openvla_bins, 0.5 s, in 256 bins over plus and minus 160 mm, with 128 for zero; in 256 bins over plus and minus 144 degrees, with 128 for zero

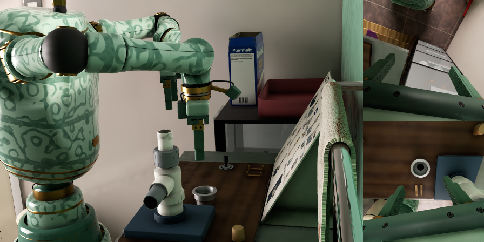R 42 64 1140, 6 96 27, -3 27 -96, 78. L -32 -64 1628, 6 96 26, 14 -27 95, 110. Base. Camera 514, -6 -96 -26

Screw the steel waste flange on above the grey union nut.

136 168 146 125 87 116 182 128 128 128 128 128 128 255 128 128 128
